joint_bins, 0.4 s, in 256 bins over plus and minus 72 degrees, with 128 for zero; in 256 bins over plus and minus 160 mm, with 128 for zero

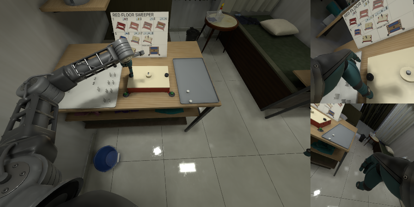R joints 64 97 -50 120 96 -64 8, 451 -408 1076, 0 0 -100, 95 30 0, 36, tips 15 21 124, 24 72 126, 6 72 125, -10 41 66. L joints 66 62 -61 100 43 -97 84, 582 428 966, 0 0 -100, -58 -82 0, 71, tips 15 12 123, 15 -105 124, 6 -44 75, -10 -40 66. Torso joints 297. Base. Head 29 61. Camera 217 32 1443, 42 23 -88, 49 -87 0

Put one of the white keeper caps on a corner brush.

128 128 128 128 128 128 128 96 128 128 128 128 128 128 128 128 128 128 128 128 128 127 128 131 129 130 123 127 128 114 130 128 142 129 128 128 127 128 128 128 128 128 128 128 128 128
